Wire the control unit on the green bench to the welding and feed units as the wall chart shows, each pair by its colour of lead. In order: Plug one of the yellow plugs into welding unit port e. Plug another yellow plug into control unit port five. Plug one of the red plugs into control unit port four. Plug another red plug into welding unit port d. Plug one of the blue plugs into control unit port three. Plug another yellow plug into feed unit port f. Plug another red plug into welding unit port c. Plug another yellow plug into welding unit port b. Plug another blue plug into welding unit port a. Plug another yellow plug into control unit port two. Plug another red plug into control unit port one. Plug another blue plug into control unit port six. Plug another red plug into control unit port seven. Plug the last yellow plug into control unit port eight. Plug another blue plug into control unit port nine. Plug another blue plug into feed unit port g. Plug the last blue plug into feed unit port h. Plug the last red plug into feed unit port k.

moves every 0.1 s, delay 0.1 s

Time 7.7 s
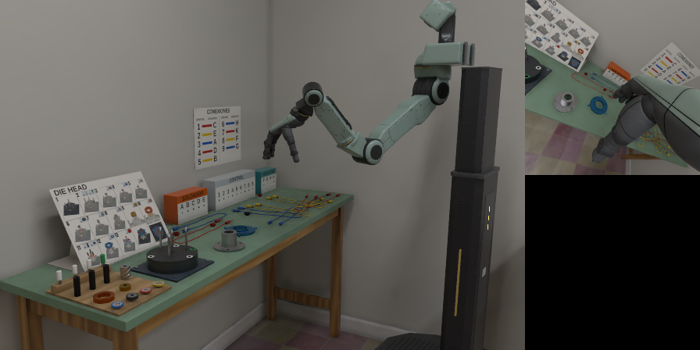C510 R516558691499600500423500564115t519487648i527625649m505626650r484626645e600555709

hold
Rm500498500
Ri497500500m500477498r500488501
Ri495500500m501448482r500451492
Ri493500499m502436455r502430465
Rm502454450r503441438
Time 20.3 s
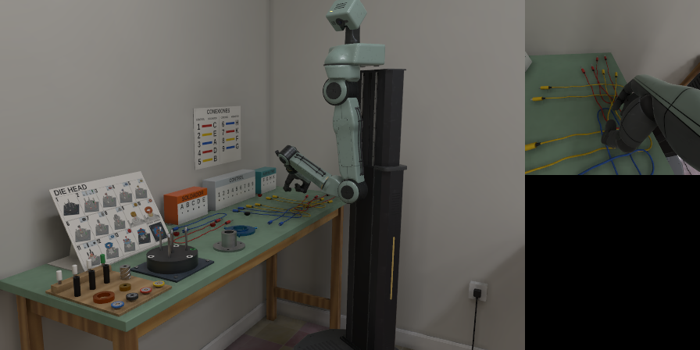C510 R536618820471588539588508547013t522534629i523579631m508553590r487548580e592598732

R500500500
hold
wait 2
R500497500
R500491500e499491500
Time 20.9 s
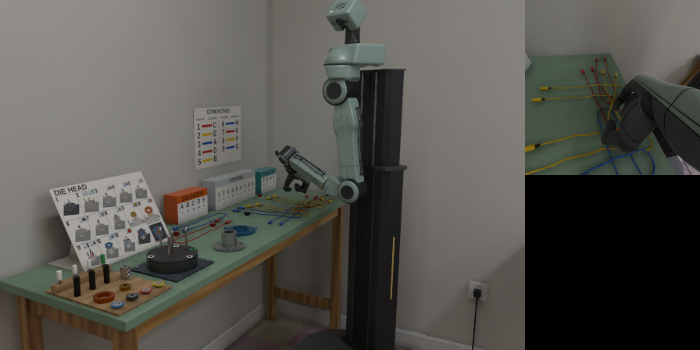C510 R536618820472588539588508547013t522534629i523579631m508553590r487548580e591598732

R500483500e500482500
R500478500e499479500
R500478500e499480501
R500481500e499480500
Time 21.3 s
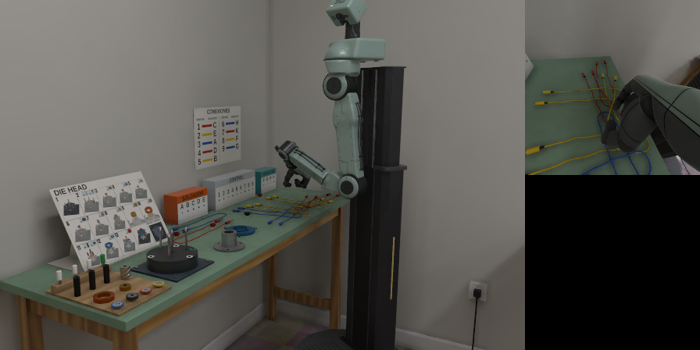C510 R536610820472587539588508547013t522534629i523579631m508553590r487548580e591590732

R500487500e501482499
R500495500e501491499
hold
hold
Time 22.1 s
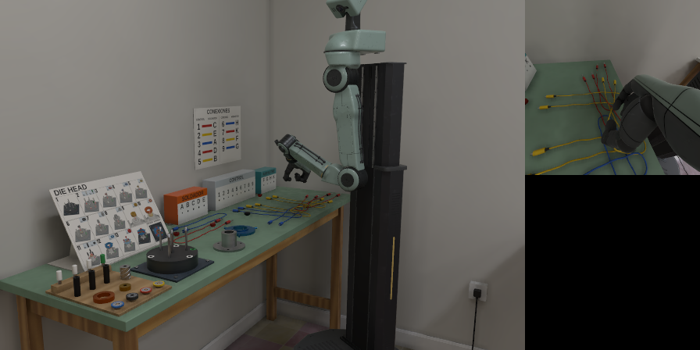C510 R538606821472588539588508546013t522534629i523579631m508553590r487548580e591586731

R531511521498509500500
R535512525498515500500
R534512525497517500500
R531511523497518500500
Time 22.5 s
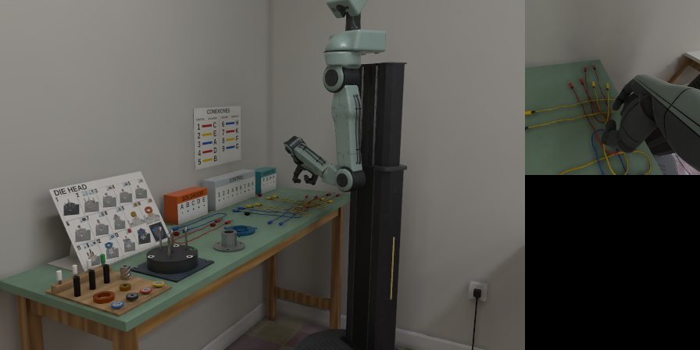C510 R553612831478589540595510529013t522534629i523579631m508553590r487548580e586586731

R530510523497519500500
R530510522498519500500
R530511522498518500500
R530511522498519501500
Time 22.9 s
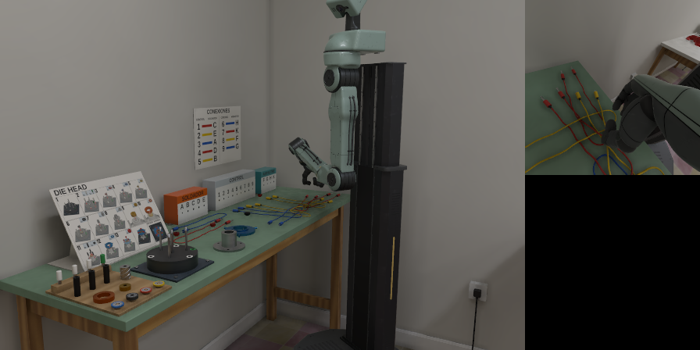C510 R566617841488591541599512501013t522534629i523579631m508553590r487548580e579587740

R530512523498519502500
R531514524498518501500
R531516523497516501500
R528518520497514501500
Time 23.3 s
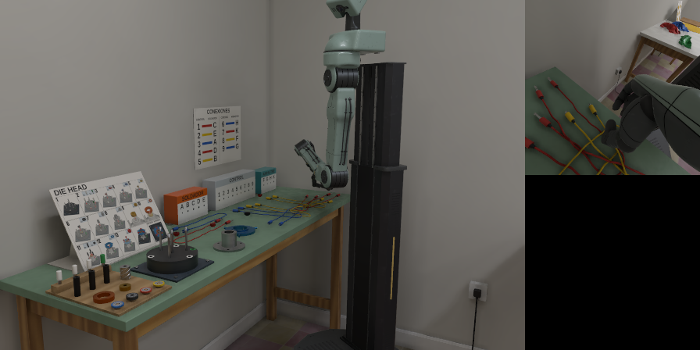C510 R580623852496592539596515474013t522534629i523579631m508553590r487548580e575586753

R519520514497510500500
R510520508498505500500
R504513503
hold
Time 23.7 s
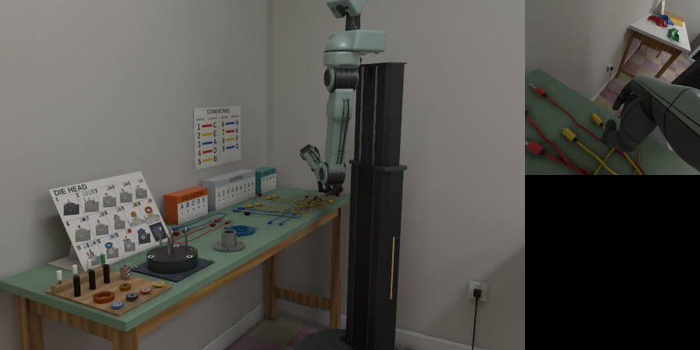C510 R586631856499593536593514465013t522534629i523579631m508553590r487548580e575586759

hold
hold
hold
R501505507498500497500
R502512513497499493500
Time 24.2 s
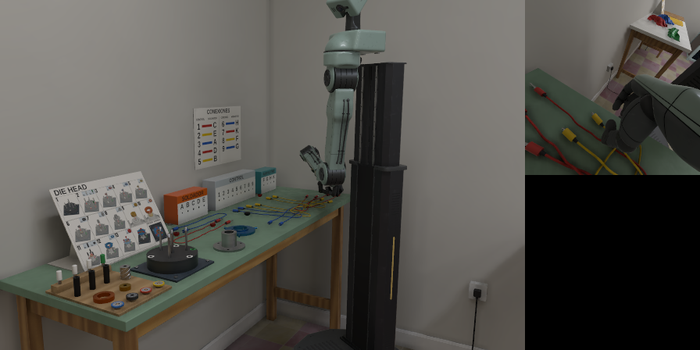C510 R586631856500593536593514465013t522534629i523579631m508553590r487548580e574585760

R502516514497498492500
R502518512498498492500
R501519507499499495500
R501518503499500498500
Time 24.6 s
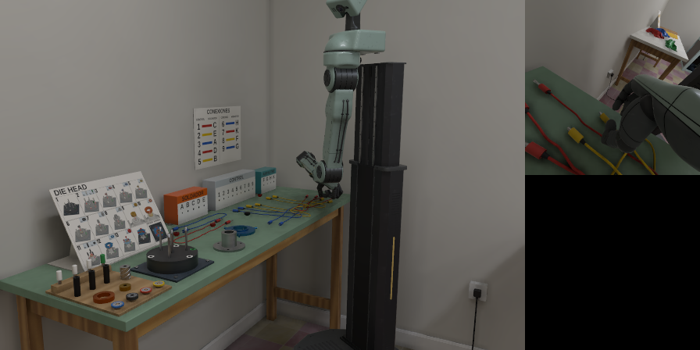C510 R587639862510594532594501467013t522534629i523579631m508553590r487548580e572584766

R501515501500500499500
R500511500
R500506500
R500504499
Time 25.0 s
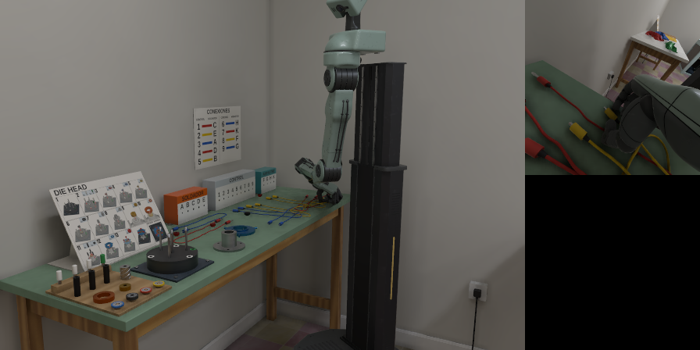C510 R588644862511594532594500467013t523534628i523579630m508553590r487548580e572583767

hold
Rt499499501
hold
hold
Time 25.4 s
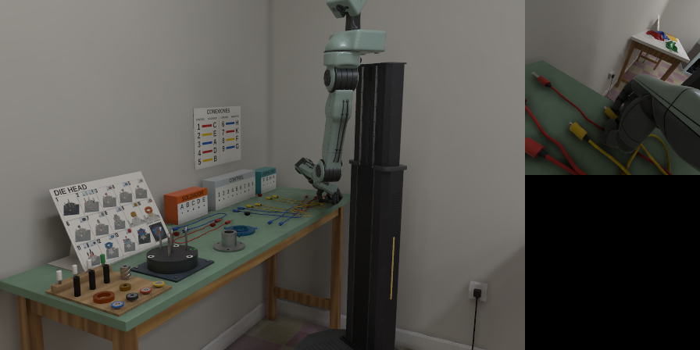C510 R588644862511594533594500467013t523534628i524579630m508553590r487548580e572584767

R500501499t499499502i499501501
R500499499t499501501i499499501
Rt499504500i500495500
Rt500505500
Ri501495500
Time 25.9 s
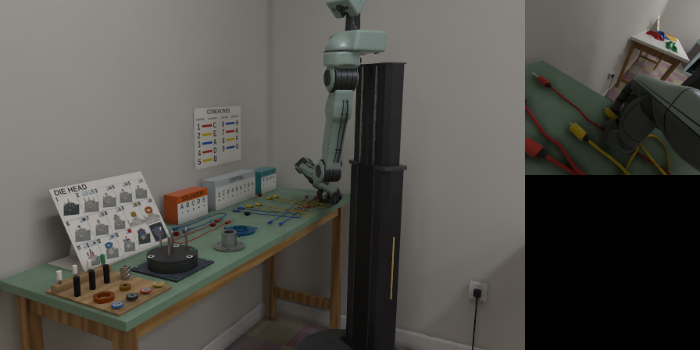C510 R588644862511594532594500467008t522537629i524575631m508553590r487548580e572584767

Ri501495500
R500500500i501495500
Rt500497500i500499500
Rt500502498i500496498m500500499r500500499
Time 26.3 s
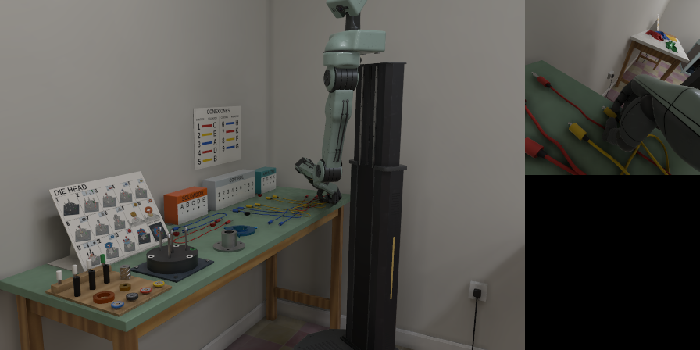C510 R588644862511594532594500467005t522538629i524571631m508553590r487548580e572584767

Rt501506497i501493496m500499496r500500496
Rt501509496i502491496
Ri501494497m500500496r500500496
Rt501507498i501494498m500500496r500500497
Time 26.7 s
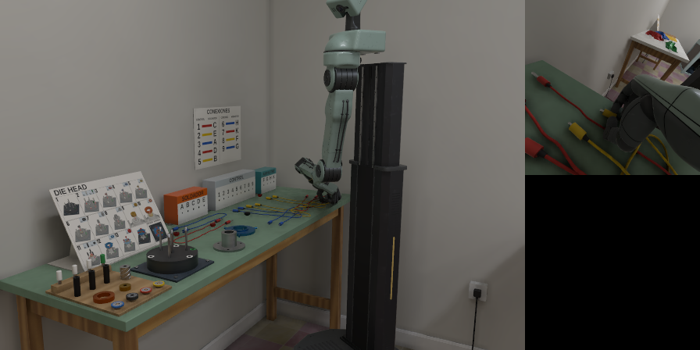C510 R588644862511594532594500467000t522541627i525567629m508552586r487548576e572584767

Ri501493497m500500496r500500497
Rt501507498m500500496r500500497
Rt501508497i501492496m500500496r500501497
R500498500m500500496r500501497
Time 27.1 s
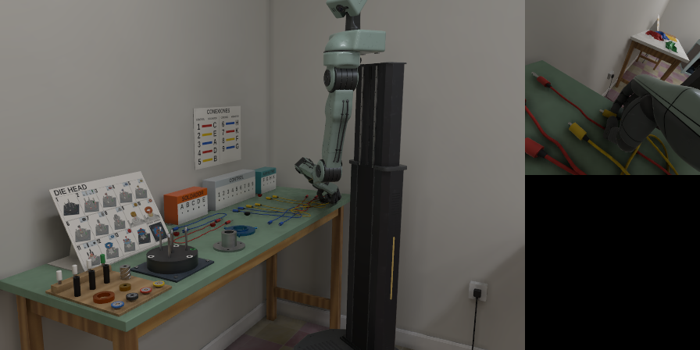C510 R588644862511594532594500467000t522541628i525567630m508552580r487549572e572584767

R499486499
R498473496500499500500m500501498r500501497
R495468491499493500500
R491469487499486500500
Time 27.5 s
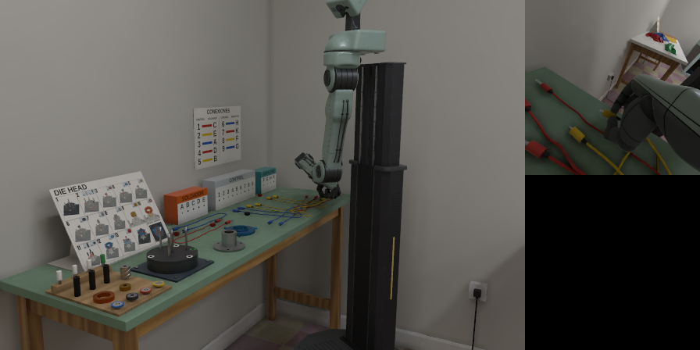C510 R587634860510594532596500471000t522541628i525567630m508553577r487550568e572584764

R490472486500483500500m500501499r499502499
R490477485500482500500
R490482485499481500500
R490485486499481500500
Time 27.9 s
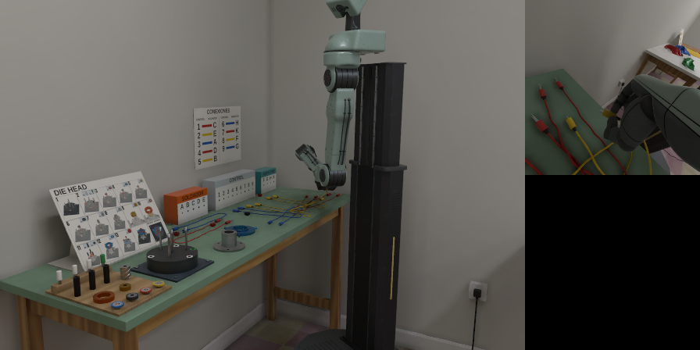C510 R582623854501594533600500498000t522541628i525567630m508554576r486552567e575587751

R491487484500481500500
R492490483500481500500
R492492482500481500500
R492494482500482500500
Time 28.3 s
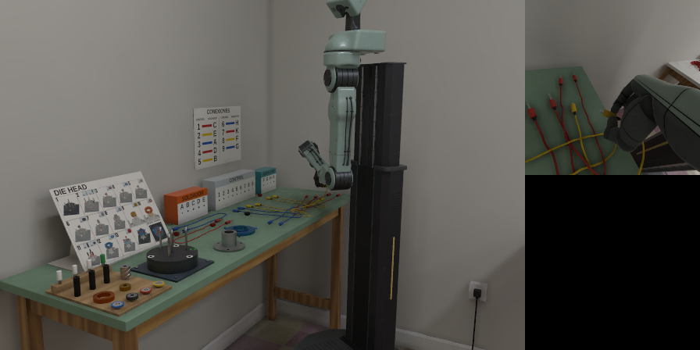C510 R577618846491595531596500527000t522541628i525567630m508554576r486552567e580587737

R492495481499482500500
R493496481499481500500
R493498481500481500500
R493498480500482500500
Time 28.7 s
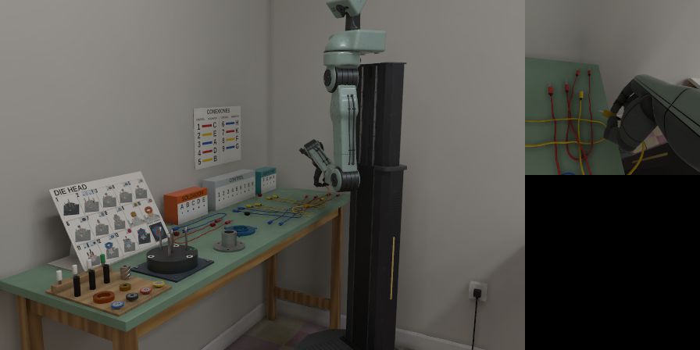C510 R574617838484595526585500553000t522541628i525567630m508554576r486552567e584585723

R493498479500482501500
R492499478500482501500
R492500477500482500500
R491501476499482500500
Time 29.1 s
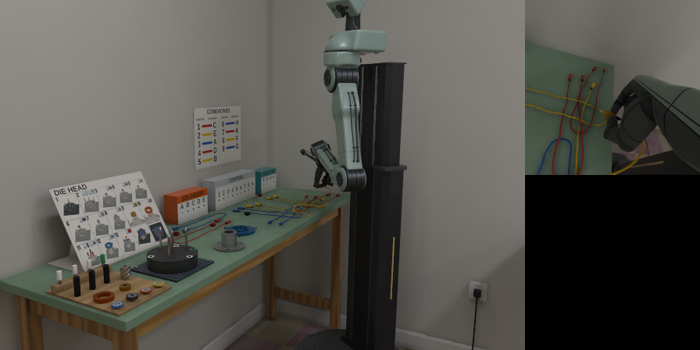C510 R570616828477595520567500575000t522541628i525567630m508554576r486552567e587581709

R490502472499482500500
R490502469500484500500
R490502470500491500500
R491502473
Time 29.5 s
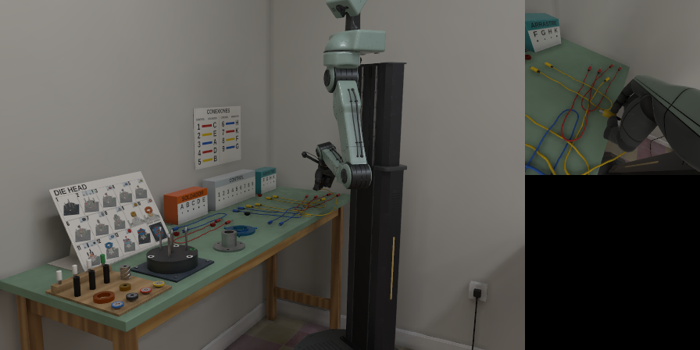C510 R565617815474596514549500587000t522541628i525567630m508554576r486552567e590575695

R494501484
R498500496500500501500
hold
hold
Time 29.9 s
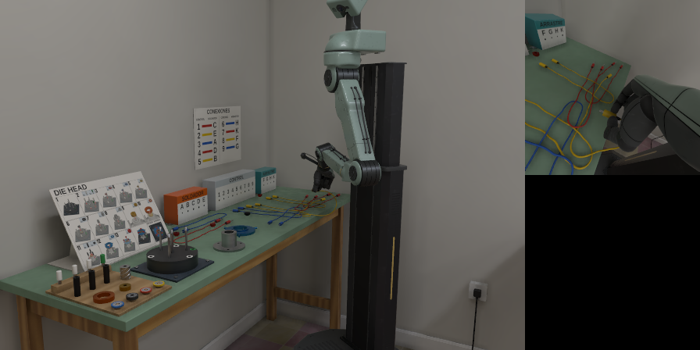C510 R564617811473595514549500587000t522541628i525567630m508554576r486552567e594573693

hold
hold
hold
B498500506
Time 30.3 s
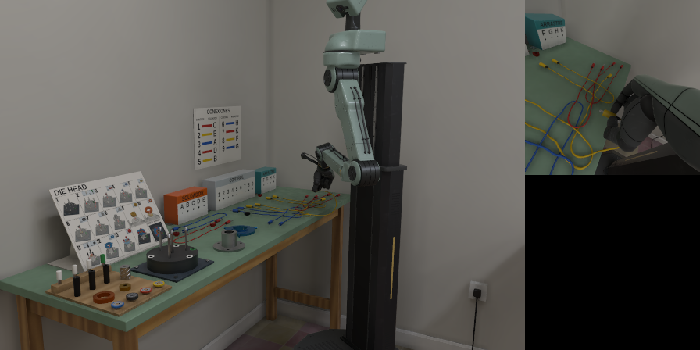C510 R564617811473595514549500587000t522541628i525567630m508554576r486552567e594573693

B495500515
B491500527
R501500500 B488500537
B485499546
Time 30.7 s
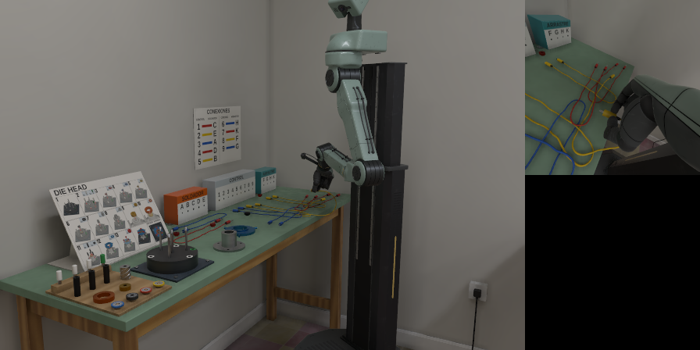C510 R562617810473595512542500591000t522541628i525567630m508554576r486552567e602573694

B482499552
B481499556
R500500500500499500500 B480499560
B479499562
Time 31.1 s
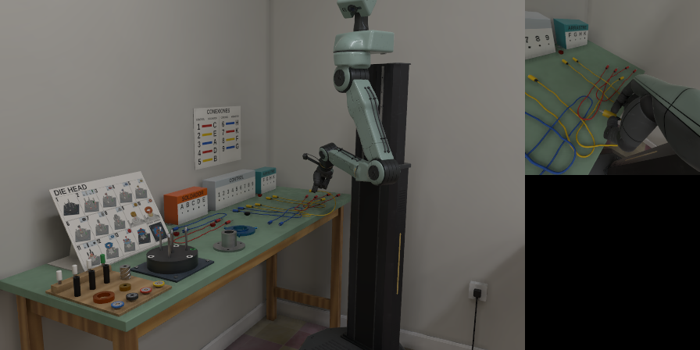C510 R560617807471595507525500597000t522541628i525567630m508554576r486552567e618573700

B479499560
R500500500 B481499558
B483499553
B484499546
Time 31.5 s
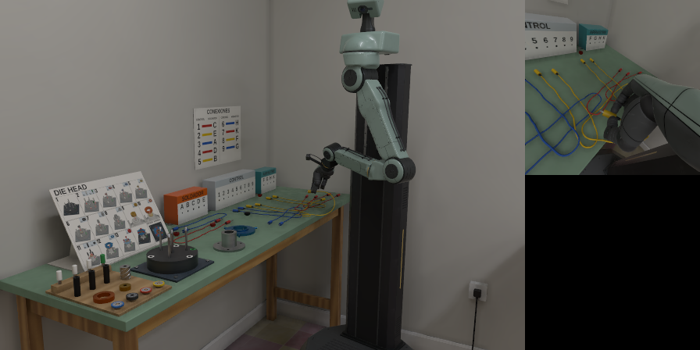C510 R558617804470595502507500600000t522541628i525567630m508554576r486552567e635573709

B487499538
B490499529
R500500500 B494500518
B497500507
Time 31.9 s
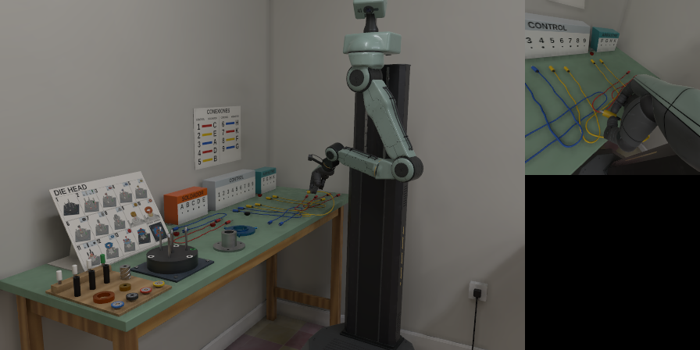C510 R557617803470595499498500600000t522541628i525567630m508554576r486552567e642573715

R500500500500501500500
hold
R500500500
hold
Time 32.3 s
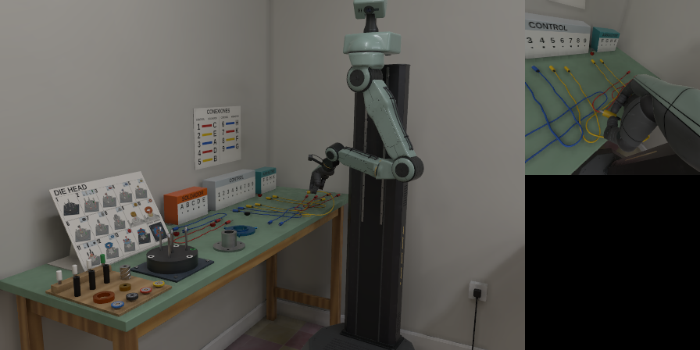C510 R557617803470595499499500600000t522541628i525567630m508554576r486552567e642573715

hold
R498492502505502501500
R495484503510503502500
R495483502512504502500
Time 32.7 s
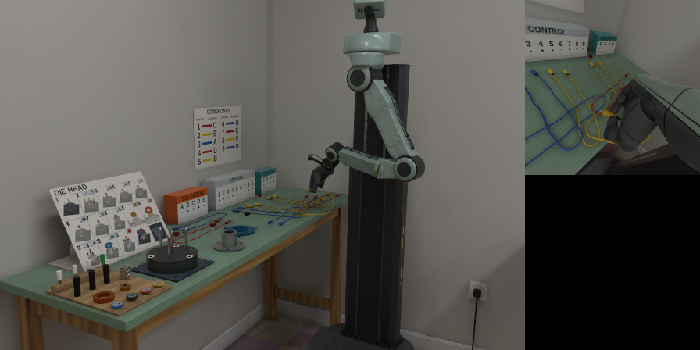C510 R556614804469595507501493600000t522541628i525567630m508554576r486552567e647572718

R496485502512505501500
R494485503511506498500
R492482505510507495500
R490480505508509492500
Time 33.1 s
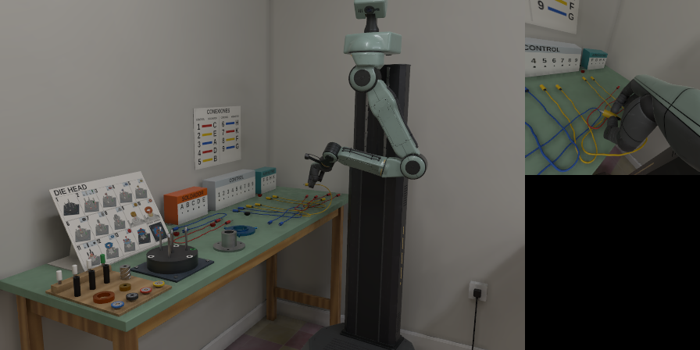C510 R554606806472593526510476597000t522541628i525567630m508554576r486552567e651574734

R490480505506510489500
R489477506504510486500
R488472508501508484500
R487466509501505484500
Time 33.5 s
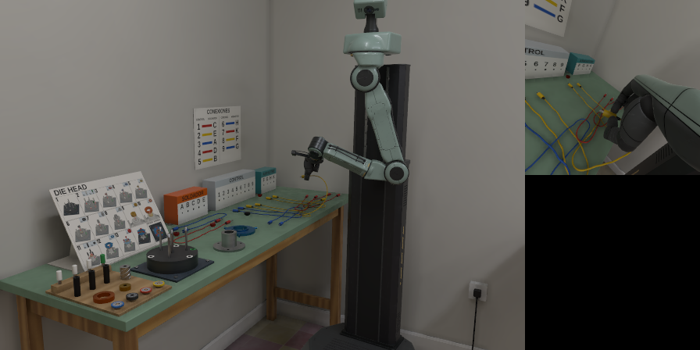C510 R550596809494594534517467593000t522541628i525567630m508554576r486552567e632583745

R486458511504500487500
R486453511508498491500
R488453509512500494500
R490456507515503497500
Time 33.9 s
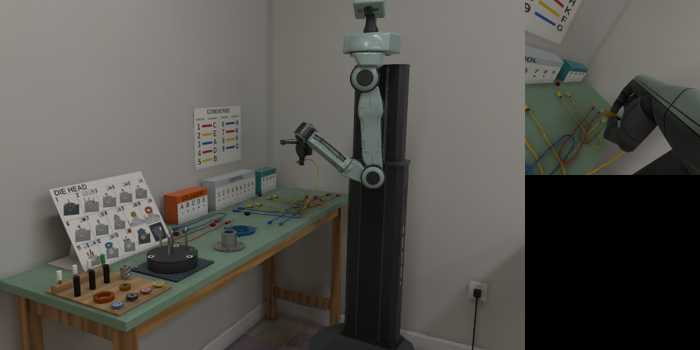C510 R545576814507589545512455588000t522541628i525567630m508554576r486552567e612587749

R491459506516503500500
R491459506514504501500
R492456506508506499500
R492452506504507496500
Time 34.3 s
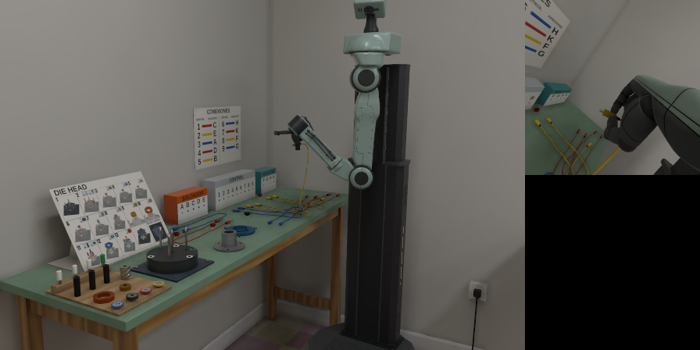C510 R542556817511579560518439577000t522541628i525567630m508554576r486552567e597587751

R491449505503507495500
R493449504503506496500
R495449503502505498500
R497451503502504499500
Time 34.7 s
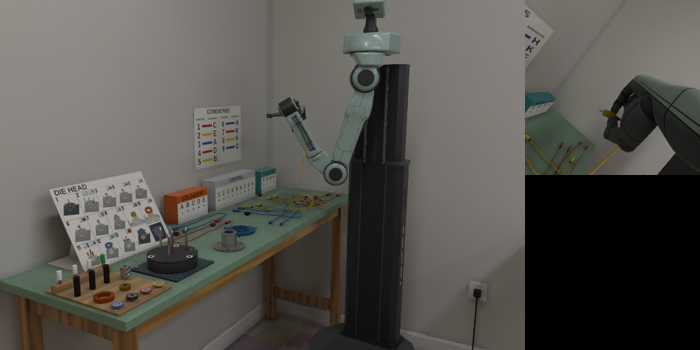C510 R539534819521577561521436574000t522541628i525567630m508554576r486552567e570581754

R497454503501504500500
R496458502501504502500
R496461500501502504500
R496464499501501505500
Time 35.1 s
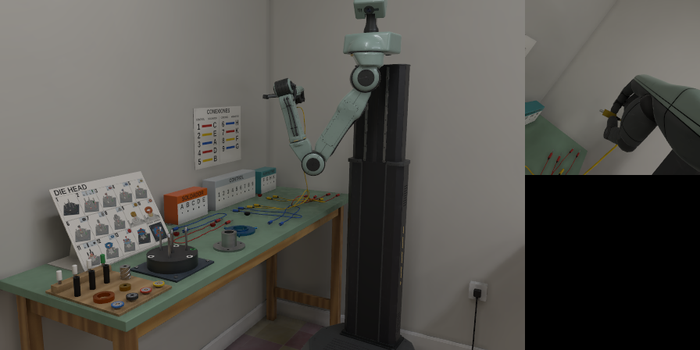C510 R537514819522577560527436572000t522541628i525567630m508554576r486552567e549571757

R496467498500500506500
R496471496500499506500
R494474494501499506500
R492477492501498506500
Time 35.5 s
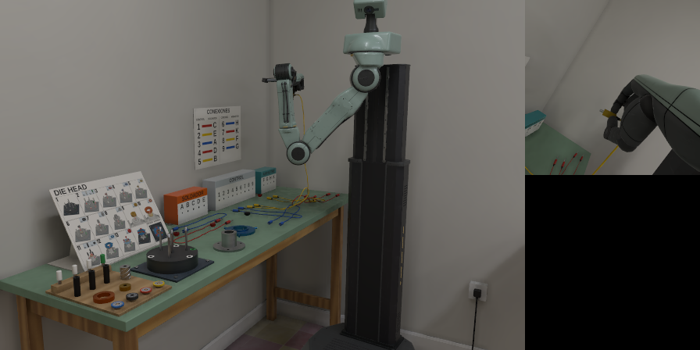C510 R535501818514578560532439572000t522541628i525567630m508554576r486552567e535560758

R489481488502497506500
R489486486502496506500
R494493491
hold
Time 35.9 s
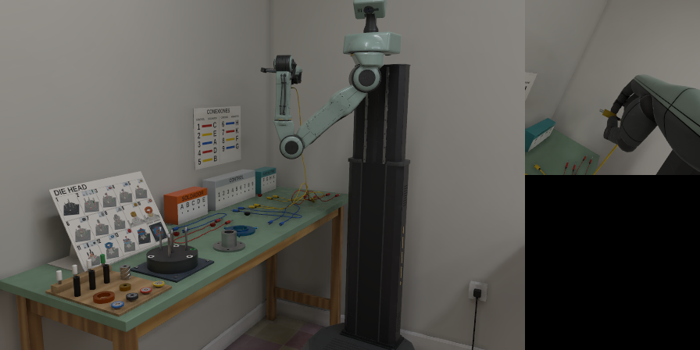C510 R531495813505578562534440572000t522541628i525567630m508554576r486552567e530555753

hold
hold
hold
R500499499
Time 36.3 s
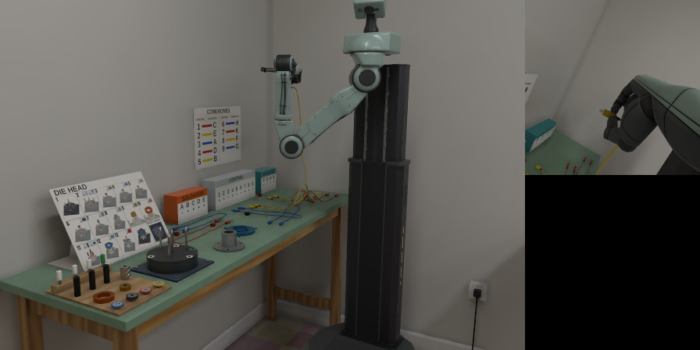C510 R531495813506578562534440572000t522541628i525567630m508554576r486552567e530555753

hold
R501498500
R502493503
R502487504
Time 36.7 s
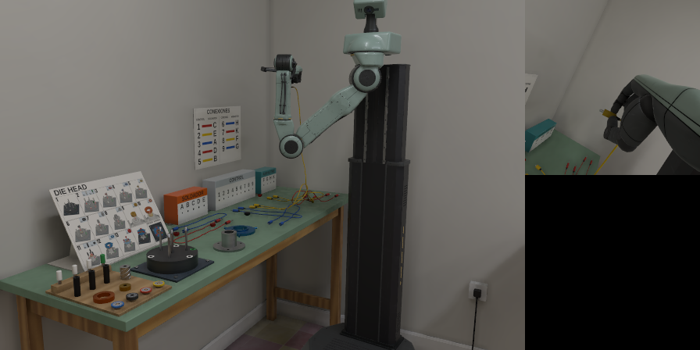C510 R531494814506578562534440572000t522541628i525567630m508554576r486552567e529554754

R502485504
R502486504
R503486504
R503486504
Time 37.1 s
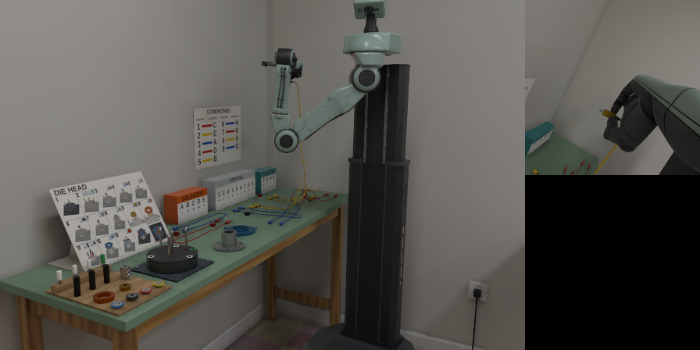C510 R532487816506578562534440572000t522541628i525567630m508554576r486552567e523547756

R503486504
R503486503
R502487503
R502489503
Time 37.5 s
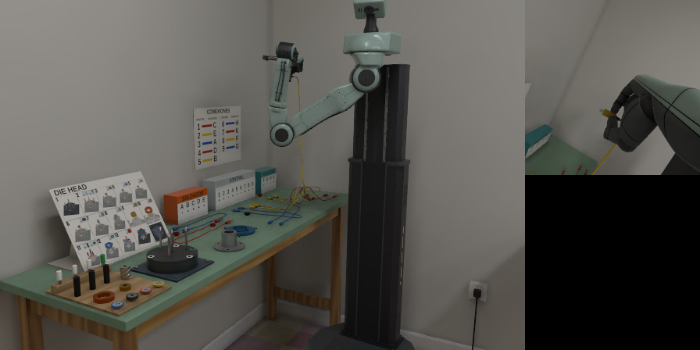C510 R533481817506578562534440572000t522541628i525567630m508554576r486552567e519541758

hold
hold
hold
hold
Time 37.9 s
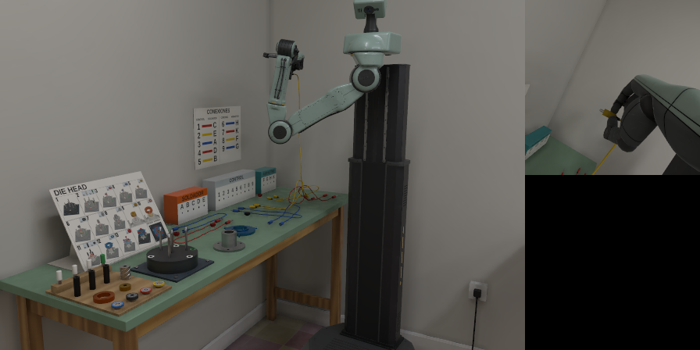C510 R533480818506578562534440572000t522541628i525567630m508554576r486552567e518540759

hold
hold
hold
R503498512
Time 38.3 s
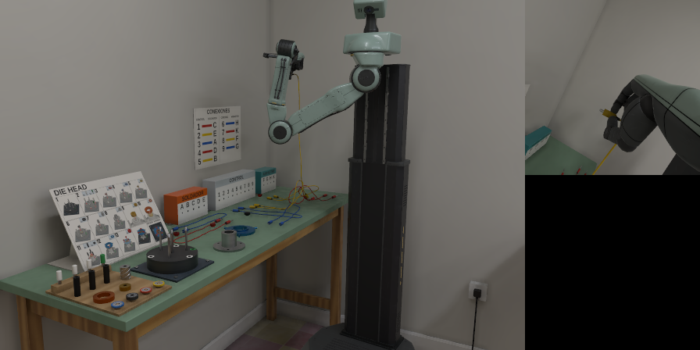C510 R533480818506578562534440572000t522541628i525567630m508554576r486552567e518540759

R505497525
R507497533
R508497534
R507497532501500500500
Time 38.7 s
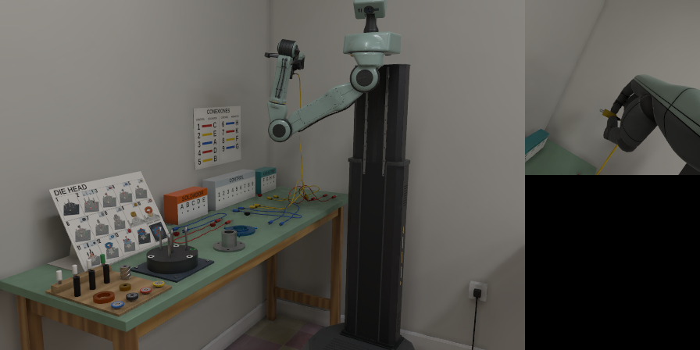C510 R536479831506578562534440572000t522541628i525567630m508554576r486552567e520539773

R507496531
R507496531502500500500
R507496532
R507497532
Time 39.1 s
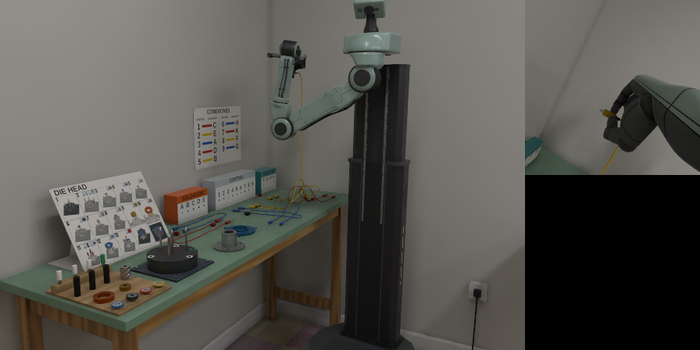C510 R539478845506577563534438571000t522541628i525567630m508554576r486552567e525538787

R507497530
R506497524
R504497516
R502498508
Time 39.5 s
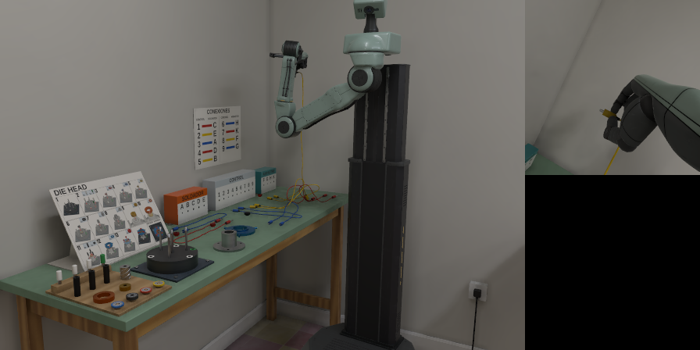C510 R541476856506577563534439571000t522541628i525567630m508554576r486552567e530537797

hold
hold
hold
hold
hold
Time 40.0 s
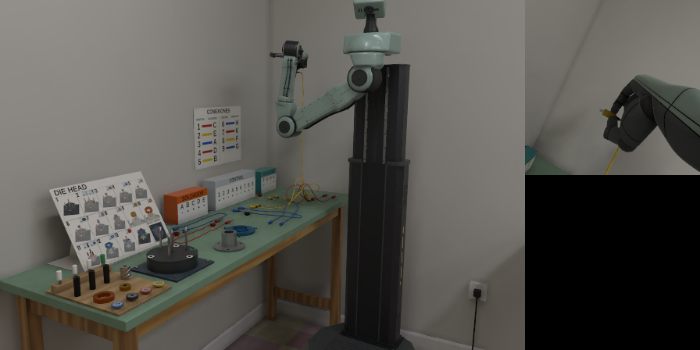C510 R541476856506577564534438571000t522541628i525567630m508554576r486552567e530537797

R499490498
R498479497
R498472495
R498469495501500500500
